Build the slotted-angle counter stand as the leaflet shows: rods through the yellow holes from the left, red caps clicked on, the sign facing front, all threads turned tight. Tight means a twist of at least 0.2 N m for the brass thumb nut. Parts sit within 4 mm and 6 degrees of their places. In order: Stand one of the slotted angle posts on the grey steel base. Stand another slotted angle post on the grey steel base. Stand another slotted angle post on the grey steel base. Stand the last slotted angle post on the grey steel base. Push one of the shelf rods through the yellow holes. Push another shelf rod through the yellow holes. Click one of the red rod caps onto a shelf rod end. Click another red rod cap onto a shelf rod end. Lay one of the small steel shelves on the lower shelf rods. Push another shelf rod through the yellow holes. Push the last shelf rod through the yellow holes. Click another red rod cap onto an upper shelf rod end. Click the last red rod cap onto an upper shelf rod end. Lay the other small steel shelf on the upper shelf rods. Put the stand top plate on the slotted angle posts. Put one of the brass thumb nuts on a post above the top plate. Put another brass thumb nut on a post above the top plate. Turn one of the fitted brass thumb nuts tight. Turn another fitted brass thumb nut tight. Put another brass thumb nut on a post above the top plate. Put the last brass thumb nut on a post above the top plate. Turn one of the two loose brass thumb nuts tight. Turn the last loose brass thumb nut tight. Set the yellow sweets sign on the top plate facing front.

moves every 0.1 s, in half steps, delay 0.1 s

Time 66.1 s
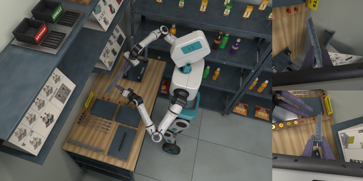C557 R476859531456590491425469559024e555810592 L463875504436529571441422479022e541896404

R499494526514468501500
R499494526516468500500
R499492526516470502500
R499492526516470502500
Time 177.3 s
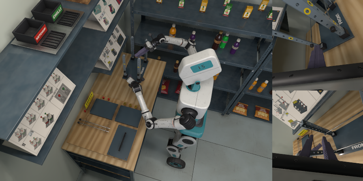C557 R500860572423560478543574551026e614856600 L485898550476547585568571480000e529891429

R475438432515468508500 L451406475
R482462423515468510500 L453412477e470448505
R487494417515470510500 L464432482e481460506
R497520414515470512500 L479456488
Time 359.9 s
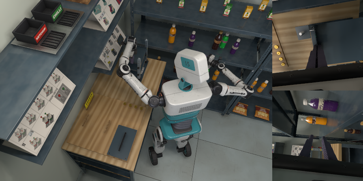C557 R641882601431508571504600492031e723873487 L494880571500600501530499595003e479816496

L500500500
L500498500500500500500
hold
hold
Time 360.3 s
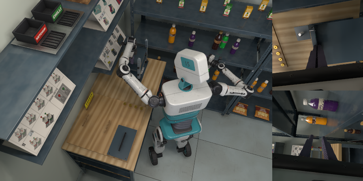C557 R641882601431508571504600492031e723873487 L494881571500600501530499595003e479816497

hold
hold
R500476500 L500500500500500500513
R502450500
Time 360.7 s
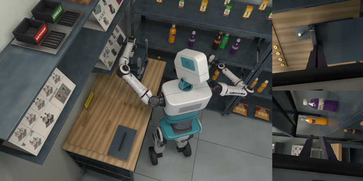C557 R641880601431508572504600492031e724871487 L494881571500600501530499595003e479816497

R500442500
R498448500
R498468500 L500500500
L500494500
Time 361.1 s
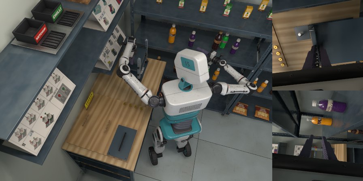C557 R641869601431509571504600492031e726862488 L494881571500600501530499595016e479816497

L500470500
L500450496500498500500
L495472472499490506500
L488508447497482510500
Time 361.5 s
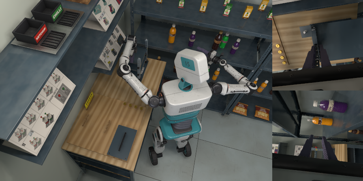C557 R641869601431508571504600492031e726863488 L493874568498600501526500596016e480813495

L485534433497478512500e469492451
L485544431499476512500
L485548431497476514500
L487544435497478512500
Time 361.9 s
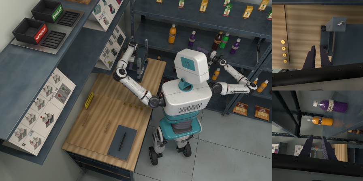C557 R641869601430508571504600492031e726863488 L490883553488599499509502600016e472813484

L494526460499488506500
L497508486498496502500
hold
hold
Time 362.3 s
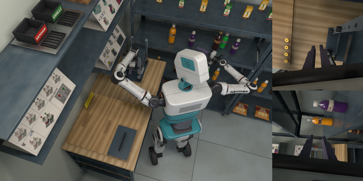C557 R641869601431508571504600492031e726863488 L489886548485599497503503600016e470813481

hold
hold
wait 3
B500500503
L500502500 B500500511
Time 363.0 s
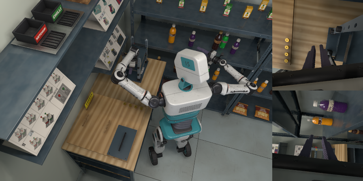C557 R640869601430508571504600492031e726863489 L488886548485599497502504600016e470813480

B500500522
R498500500 L498500498 B500500533
B500500543
R498500500 B500500553
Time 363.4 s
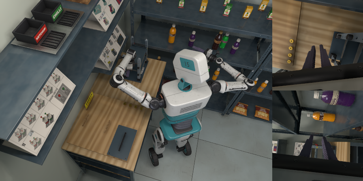C557 R626869605424508564505600493031e722863501 L480886537485599495493504600016e468813468

R498500500 L500500498 B500500561
B500500567
B500500571
B500500574
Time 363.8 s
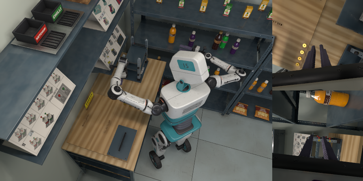C557 R594869608412508547506600494031e709862526 L465886511487599493473503596016e467813442

R498498500 B500500576
B500500575
R500500498 B500500573
L500500500 B500500569
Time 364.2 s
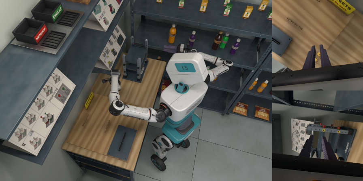C557 R557869604404508526507600496031e689862551 L455887480489599490451503587016e474813412

B500500563
B500500556
R502500502 B500500547
B500500538
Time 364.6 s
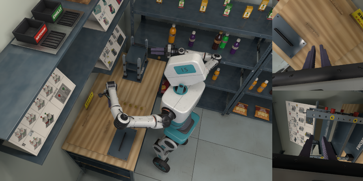C557 R531869594401508508508600497031e670862566 L452887454491599488436503577016e482813391

L500500502 B500500527
R502502502 B500500516
R504502502 L500500504
hold
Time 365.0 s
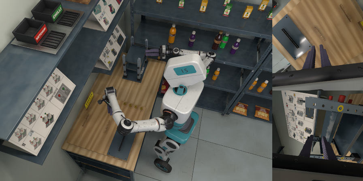C557 R524869591400508503508600497031e664863570 L452887447491599488432503573016e486813386

hold
hold
hold
L521526468494488505516e499522474
L541550435489474509500e503534451
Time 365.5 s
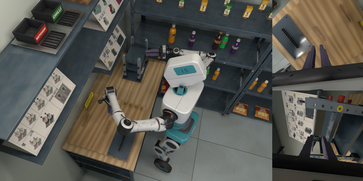C557 R524869591400508503508600497031e664863569 L453887446491599487431503573016e486815384

L548558423487470511500e507530449
L550558424487470509500e505538455
L551558426487470509500e506540459
L548558425485470510500e506536463
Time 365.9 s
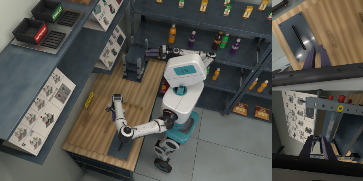C557 R524869591400508503508600497031e664863569 L464900429487596475416503555016e487824373

L550556424485470510500e506542463
L549554428487472509500e507546469
L537542446491478507500
L524526465492486503500
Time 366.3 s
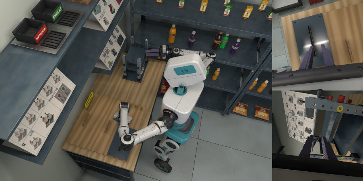C557 R524869591400508503508600497031e664863569 L474913413486592463406500535032e489832365

L512512483496492500500
hold
hold
L500500500
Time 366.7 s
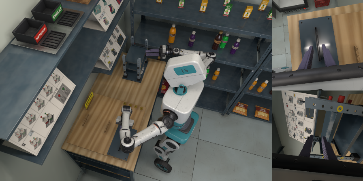C557 R524869591400508503508600497031e664863569 L476915410488591460405500530032e489833365

L500504498
L497524492500502500500e500518498
L494544485e501534492
L492546483e503532492
L494540485e505528489
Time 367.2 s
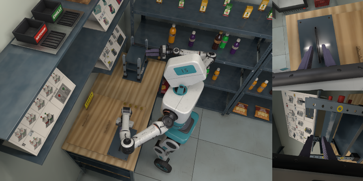C557 R524869591400508503508600497031e664863569 L475921408487591460405501531032e490838363

L497534486e505524491
L497528486e505514491
L497516492e504512496
hold
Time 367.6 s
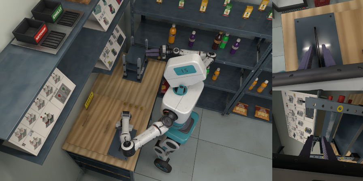C557 R524869591400508503508600497031e664863569 L475928405487591460405500531032e490842361

hold
L500498500500500500468
hold
hold
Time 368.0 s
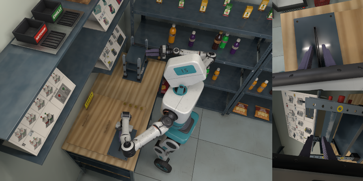C557 R524869591400508503508600497031e664863569 L474928405487591460405500531032e491842361

hold
hold
hold
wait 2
L500476500
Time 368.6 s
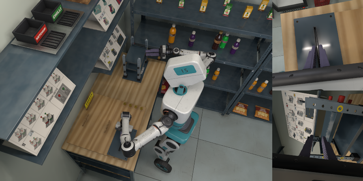C557 R524869591400508503508600497031e664863569 L474928405487591460405500531012e491842361

L500452500
L500440502
L500444500
L500464500
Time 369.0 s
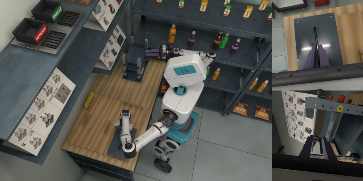C557 R524869591400508503508600497031e664863569 L474919405487591461405500531012e493841358

hold
hold
hold
hold
hold
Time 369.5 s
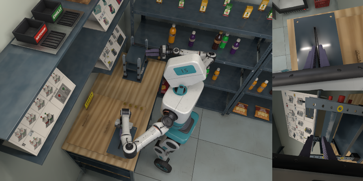C557 R524869591400508503508600497031e664863569 L474916405487591460405500531012e493840358

L500498502
hold
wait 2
B500500497
B500500489
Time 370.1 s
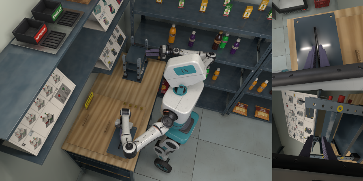C557 R524869591400508503508600497031e664863569 L474916405487591460405500531012e492840359

B500500478
R502500502 L500496502 B500500466
B500500456
R504500502 L500498504 B500500447
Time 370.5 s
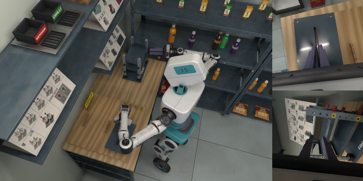C557 R539869598401508513508600497031e675863562 L470916417483591462409500540012e484840370

L500498502498502502500 B500500439
B500500433
L500496502500500500500 B500500428
B500500425
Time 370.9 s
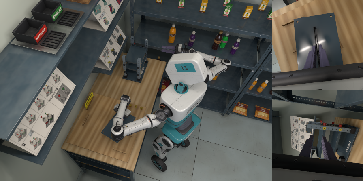C557 R570869606406508533507600495031e696863543 L466916444475591466419500559012e469840395

B500500424
R502500500 L502498500 B500500425
B500500428
R500500500 B500500432
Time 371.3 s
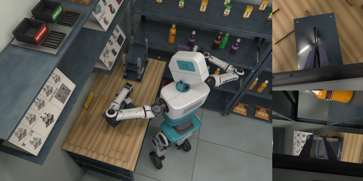C557 R606869608416508554506600493031e714863516 L467916474468591472435500576012e459840426

B500500438
B500500446
L500498498 B500500455
R498500500 B500500465
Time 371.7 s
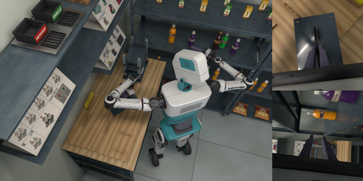C557 R633869603426508567505600493031e724863495 L473916496464591478449500586012e456840449

B500500476
R498500500 B500500488
R498500500 L500498498
hold
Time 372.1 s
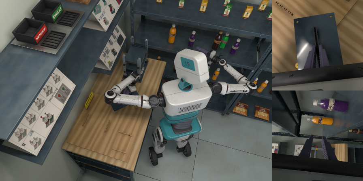C557 R639869602430508571504600492031e725863489 L475916501463591480453500588012e456840455

hold
R500500500
hold
hold
L516474516500516500500
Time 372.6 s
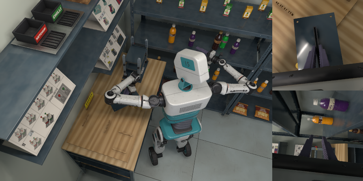C557 R639869602430508571504600492031e725863490 L475916501463591480453500588012e456840455

L530450535500532500500
L538438540500538502500
L542438540500538502500
L542434536502538500500
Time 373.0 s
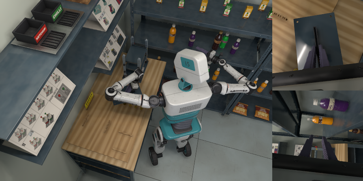C557 R639869602430508571504600492031e725863490 L483904509458590491479500598012e458835463

L544430534502536498500
L541424530500536500500e512456521
L537422528500538502500e512456515
L529420525502538502500e512460503
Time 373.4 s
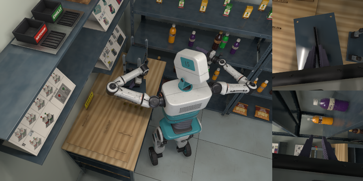C557 R639869602430508571504600492031e725863490 L492888516458591504508499600012e461826467

L521420524502536500500e513456491
L515418527500536500500e508460485
L511418527500536502500e509468487
L507418529500536502500e510464481
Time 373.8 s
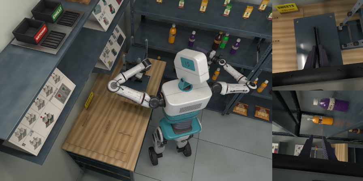C557 R639869602430508571504600492031e725863490 L496870522461591516536499593012e463818465

L503416532500536502500e508468483
L502422538500536502500e507476493
L503432546500538502500e508482503
L504442554500538502500e509486511
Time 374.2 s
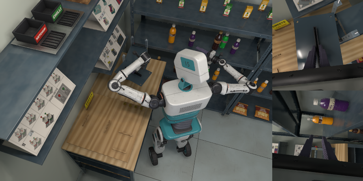C557 R639869602430508571504600492031e725863490 L496853530467591526562500579012e465812463

L504452560500536504500e510488519
L507462564500536504500e511490525
L511470567500538502500e513490527
L509478567498538502500
